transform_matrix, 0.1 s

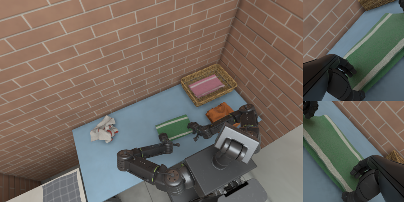R 369 -118 42, 5 1 -100, 99 13 5, 40, tips 13 14 104, 18 65 105, 3 66 105, -10 67 102, -23 68 92. L 391 97 42, 6 -1 -100, -98 20 -6, 40, tips 13 -14 105, 17 -66 105, 4 -67 105, -11 -67 102, -23 -68 92. Base. Camera -3 291 1328, 50 -16 -85, -42 -90 -7
right matrix: -0.128 0.990 0.053 0.369 0.992 0.128 0.009 -0.118 0.002 0.054 -0.999 0.042; gripper: 0.040; thumb: 0.013 0.014 0.104; index: 0.018 0.065 0.105; middle: 0.003 0.066 0.105; ring: -0.010 0.067 0.102; little: -0.023 0.068 0.092
left matrix: -0.201 -0.978 0.055 0.391 -0.980 0.200 -0.012 0.097 0.001 -0.057 -0.998 0.042; gripper: 0.040; thumb: 0.013 -0.014 0.105; index: 0.017 -0.066 0.105; middle: 0.004 -0.067 0.105; ring: -0.011 -0.067 0.102; little: -0.023 -0.068 0.092
base: 0.000 0.000 0.000

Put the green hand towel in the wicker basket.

right matrix: -0.128 0.972 0.195 0.369 0.992 0.125 0.027 -0.119 0.002 0.197 -0.980 0.027; gripper: 0.039; thumb: 0.013 0.013 0.104; middle: 0.003 0.065 0.105; little: -0.024 0.068 0.092
left matrix: -0.201 -0.960 0.193 0.391 -0.980 0.197 -0.042 0.096 0.003 -0.198 -0.980 0.028; gripper: 0.038; thumb: 0.013 -0.013 0.105; index: 0.018 -0.066 0.105; middle: 0.004 -0.066 0.105
